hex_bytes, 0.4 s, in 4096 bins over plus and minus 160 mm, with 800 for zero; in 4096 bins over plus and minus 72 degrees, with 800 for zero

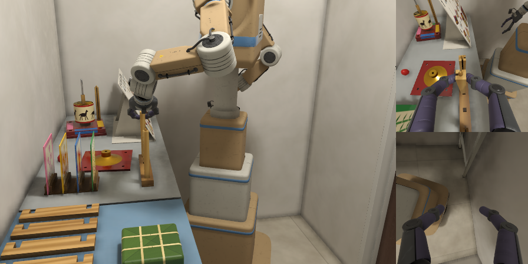R 88 602 1820, -39 92 10, -3 -12 99, 69, tips 0 -43 146, 0 42 147. L -188 358 1206, -14 64 75, 98 0 19, 11, tips 0 13 145, 0 -15 146. Base. Camera 1341, 1 32 95, 100 -2 0

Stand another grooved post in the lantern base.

800800800800800800731800800800800800800B895DF86C8178067E5FF6800800800800800800800800800
